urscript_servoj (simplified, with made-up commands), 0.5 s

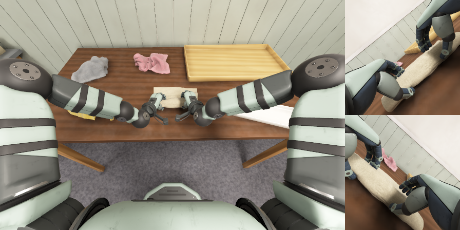R joints 120 20 41 120 23 56 -11, 549 -54 34, 45 24 -86, 88 4 48, 41, tips 13 12 104, 17 67 106, 3 66 105, -11 67 102. L joints 119 22 35 121 3 57 -30, 544 47 28, 45 -28 -85, -86 12 -50, 33, tips 13 -15 104, 18 -61 105, 3 -59 105, -11 -55 102. Torso joints 602. Base. Head 0 55. Camera 126 0 524, 57 0 -82, 0 -100 0
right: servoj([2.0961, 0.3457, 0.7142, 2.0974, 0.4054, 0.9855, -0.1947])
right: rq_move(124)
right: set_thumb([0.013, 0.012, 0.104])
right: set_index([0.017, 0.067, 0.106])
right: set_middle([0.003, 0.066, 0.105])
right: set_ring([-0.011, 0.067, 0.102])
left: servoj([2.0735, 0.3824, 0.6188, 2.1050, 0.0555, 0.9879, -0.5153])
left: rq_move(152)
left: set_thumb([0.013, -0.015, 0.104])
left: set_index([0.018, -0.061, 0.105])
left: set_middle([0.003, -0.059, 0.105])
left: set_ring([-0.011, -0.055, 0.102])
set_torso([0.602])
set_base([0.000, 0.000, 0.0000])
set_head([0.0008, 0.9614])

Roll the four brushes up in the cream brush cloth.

right: servoj([2.0951, 0.3475, 0.6891, 2.0572, 0.3433, 0.9092, -0.2420])
right: rq_move(148)
right: set_thumb([0.013, 0.015, 0.105])
right: set_index([0.017, 0.062, 0.106])
right: set_middle([0.003, 0.064, 0.105])
right: set_ring([-0.011, 0.059, 0.102])
left: servoj([2.0731, 0.3825, 0.6187, 2.1045, 0.0547, 0.9872, -0.5158])
left: rq_move(199)
left: set_thumb([0.013, -0.021, 0.104])
left: set_index([0.018, -0.057, 0.105])
left: set_middle([0.004, -0.057, 0.104])
left: set_ring([-0.011, -0.054, 0.102])
set_base([0.000, 0.000, 0.0001])
